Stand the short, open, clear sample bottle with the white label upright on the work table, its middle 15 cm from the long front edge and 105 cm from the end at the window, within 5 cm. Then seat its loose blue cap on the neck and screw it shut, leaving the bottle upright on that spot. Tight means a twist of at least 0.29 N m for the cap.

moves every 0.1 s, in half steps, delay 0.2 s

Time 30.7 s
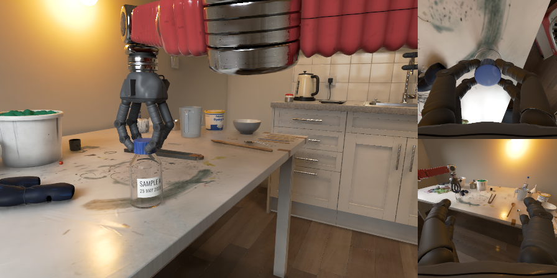C511 R651482460401507514514497599126t518426647i518574647m482574647r482426647e723547411 L466532396499600500591501458026t520521645i518479645m482478645r482523646e510484328

L500500500i500500499m500500499r500499499
Lt500504500i500495500m500496500r500503500
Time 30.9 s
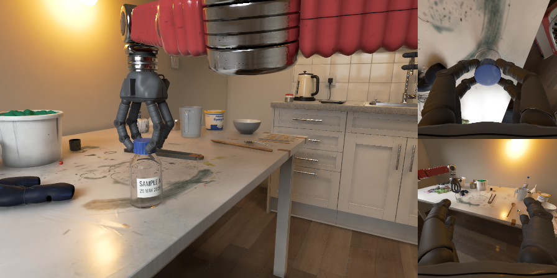C511 R651482460401507514514497599126t518426647i518574647m482574647r482426647e723547411 L466532396499600500591501458027t520522645i518479646m482477646r482523646e510484328

L500496500t499510501i500489501m500490501r500509500
L500488500t498517502i500483501m500484501r500515501
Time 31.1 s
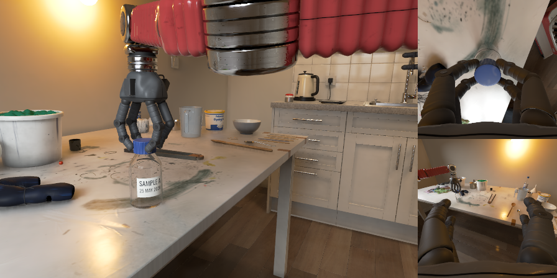C511 R651482460401507514514497599126t518426647i518574647m482574647r482426647e723547411 L466532396499600500591500458029t520523645i518477645m482476645r482524645e510484328

L501476497t499515502i500485501m500485501r500515501
L503456497501498502500t499512500i500488500m500488500r500513500
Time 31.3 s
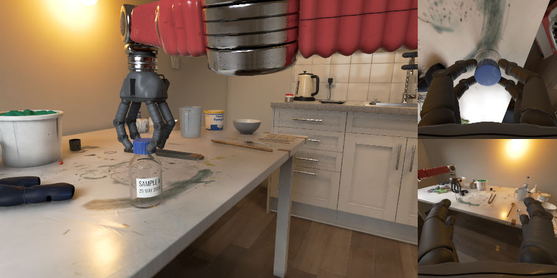C511 R651482460401507514514497599126t518426647i518574647m482574647r482426647e723547411 L466531396500600500591500457047t519532646i518469646m482469646r482531646e510484328

L507438495505492507500t500510500i500490500m500490500r500511500
L516434491508484514500i500492500m500492500r500508500
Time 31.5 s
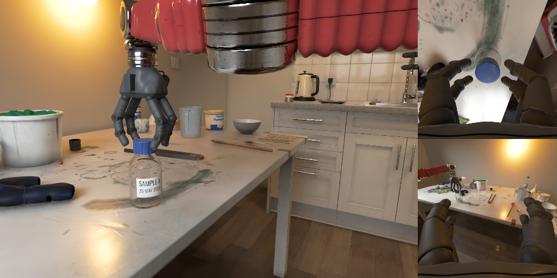C511 R651482460401507514514497599126t518426647i518574647m482574647r482426647e723547411 L466527396499600500591501458064t519541647i518460646m482460646r482540646e510483328

L523438486512476519500
L526450485515474522500t500502500
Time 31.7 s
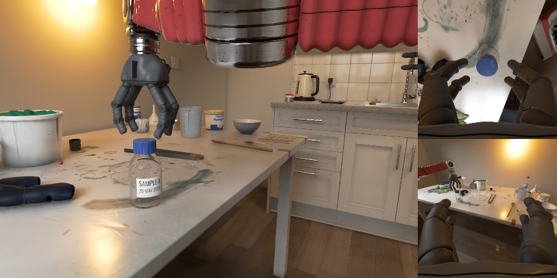C511 R651482460401507514514497599126t518426647i518574647m482574647r482426647e723547411 L467520395494600503593506463075t519546647i518455646m482455646r482546646e510481324

L526462485515474522500
L526468485517474519500
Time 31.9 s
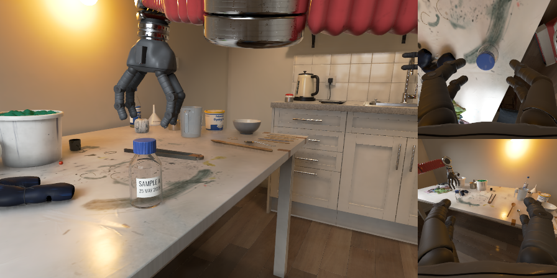C511 R651482460401507514514497599126t518426647i518574647m482574647r482426647e723547411 L469515394485599507595516473079t519547647i518453646m482453647r482547646e510476317

L526470485518474518500
L526472485520476518500
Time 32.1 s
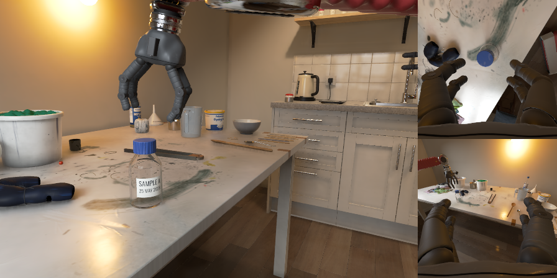C511 R651482460401507514514497599126t518426647i518574647m482574647r482426647e723547411 L472512393477597511595525483079t519548647i518453646m482452646r482547646e512471310

L523474488517478515500
L516480491513484510500
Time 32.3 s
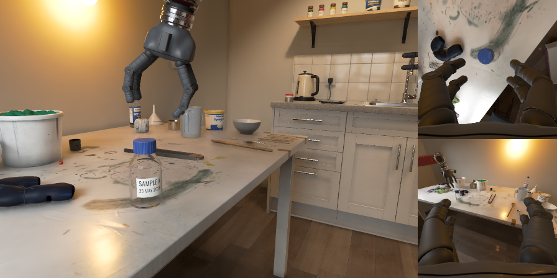C511 R651482460401507514514497599126t518426647i518574647m482574647r482426647e723547411 L475508391467593516594534497079t519548647i518453646m482452646r482547646e514465304

L509488496509490505500
L505494496505496502500
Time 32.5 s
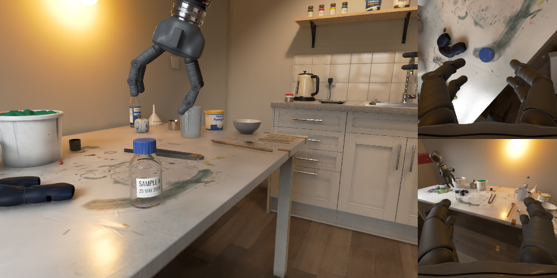C511 R651482460401507514514497599126t518426647i518574647m482574647r482426647e723547411 L476506391464591518593537502079t519548647i518453646m482452646r482547646e515463300

hold
hold
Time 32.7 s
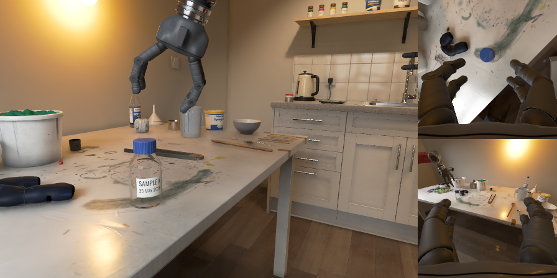C511 R651482460401507514514497599126t518426647i518574647m482574647r482426647e723547411 L477506390462591519593538505079t519548647i518453646m482452646r482547646e516462299

hold
hold
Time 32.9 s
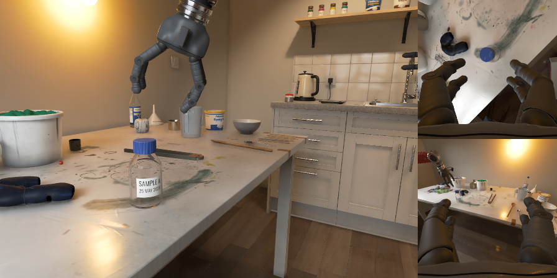C511 R651482460401507514514497599126t518426647i518574647m482574647r482426647e723547411 L477506390462591519593538505079t519548647i518453646m482452646r482547646e516461299

hold
hold
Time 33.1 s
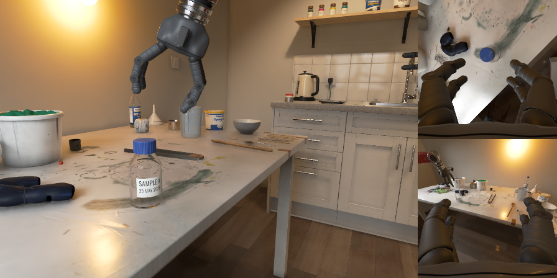C511 R651482460401507514514497599126t518426647i518574647m482574647r482426647e723547411 L477506390462591519593537505079t519548647i518453646m482452646r482547646e516461299

hold
hold
